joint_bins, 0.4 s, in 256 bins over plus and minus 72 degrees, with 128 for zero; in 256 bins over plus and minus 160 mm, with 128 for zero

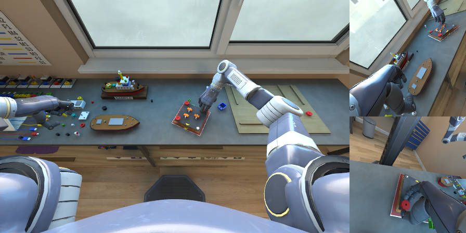R joints 24 70 -78 39 99 -102 -122, 520 -186 53, 0 0 -100, -73 68 0, 26, tips 15 26 124, 24 67 125, 6 68 125, -10 40 66, -21 39 60. L joints 102 64 -59 106 92 -94 -31, 344 421 232, 0 -1 -100, -88 48 0, 21, tips 17 -22 107, 17 -72 108, 6 -43 74, -10 -40 66, -21 -39 60. Torso joints 565. Base. Head 0 57. Camera 103 1 632, 54 0 -84, 0 -100 0

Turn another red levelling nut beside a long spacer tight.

163 113 130 173 120 168 206 25 129 135 126 127 127 127 128 127 127 128 128 126 128 129 126 128 128 128 128 128 128 128 55 128 128 128 128 128 128 128 128 128 128 128 128 128 128 128 127 128 128 128 128 128
